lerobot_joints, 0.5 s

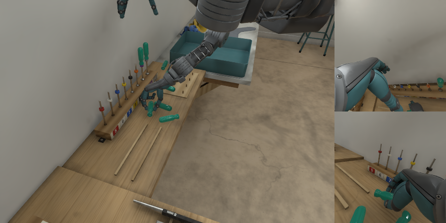R joints 9 8 -49 90 -26 -50 78, 499 55 37, 25 34 -90, 96 -17 20, 20, tips 15 27 124, 23 62 125, 6 62 125, -10 40 63. L joints 91 23 -78 108 58 -96 79, 514 -7 422, 0 0 -100, -100 0 0, 96, tips 15 12 123, 21 -106 124, 4 -106 125, -13 -107 122. Torso joints 617. Base. Camera 532 822 667, -11 -75 -65, -99 14 0
{"right_j1.pos": 9.3, "right_j2.pos": 7.8, "right_j3.pos": -49.4, "right_j4.pos": 90.4, "right_j5.pos": -25.9, "right_j6.pos": -50.4, "right_j7.pos": 78.4, "right_grip.pos": 21, "right_thumb_x.pos": 15.2, "right_thumb_y.pos": 26.9, "right_thumb_z.pos": 123.9, "right_index_x.pos": 23.4, "right_index_y.pos": 62.2, "right_index_z.pos": 124.9, "right_middle_x.pos": 6.2, "right_middle_y.pos": 62.4, "right_middle_z.pos": 124.9, "right_ring_x.pos": -10.1, "right_ring_y.pos": 40.2, "right_ring_z.pos": 62.6, "left_j1.pos": 91.3, "left_j2.pos": 23.2, "left_j3.pos": -78.0, "left_j4.pos": 107.6, "left_j5.pos": 57.9, "left_j6.pos": -96.2, "left_j7.pos": 79.1, "left_grip.pos": 100, "left_thumb_x.pos": 15.1, "left_thumb_y.pos": 12.0, "left_thumb_z.pos": 123.1, "left_index_x.pos": 21.1, "left_index_y.pos": -105.7, "left_index_z.pos": 124.2, "left_middle_x.pos": 4.0, "left_middle_y.pos": -106.3, "left_middle_z.pos": 125.3, "left_ring_x.pos": -12.5, "left_ring_y.pos": -106.9, "left_ring_z.pos": 121.6, "t1.pos": 617.0, "forward.pos": 0.0, "left.pos": 0.0, "turn_left.pos": 0.0}

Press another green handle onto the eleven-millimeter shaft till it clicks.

{"right_j1.pos": 24.5, "right_j2.pos": 12.7, "right_j3.pos": -57.7, "right_j4.pos": 102.6, "right_j5.pos": -15.1, "right_j6.pos": -79.5, "right_j7.pos": 42.0, "right_grip.pos": 6, "right_thumb_x.pos": 16.4, "right_thumb_y.pos": 42.6, "right_thumb_z.pos": 119.9, "right_index_x.pos": 22.1, "right_index_y.pos": 54.7, "right_index_z.pos": 122.9, "right_middle_x.pos": 6.3, "right_middle_y.pos": 54.7, "right_middle_z.pos": 122.5, "right_ring_x.pos": -10.1, "right_ring_y.pos": 41.5, "right_ring_z.pos": 57.4, "left_j1.pos": 91.3, "left_j2.pos": 23.2, "left_j3.pos": -78.0, "left_j4.pos": 107.6, "left_j5.pos": 58.0, "left_j6.pos": -96.3, "left_j7.pos": 79.2, "left_grip.pos": 100, "left_thumb_x.pos": 15.1, "left_thumb_y.pos": 12.0, "left_thumb_z.pos": 123.1, "left_index_x.pos": 21.1, "left_index_y.pos": -105.7, "left_index_z.pos": 124.2, "left_middle_x.pos": 4.0, "left_middle_y.pos": -106.3, "left_middle_z.pos": 125.3, "left_ring_x.pos": -12.5, "left_ring_y.pos": -106.9, "left_ring_z.pos": 121.6, "t1.pos": 616.9, "forward.pos": 0.1, "left.pos": 0.2, "turn_left.pos": 0.0}
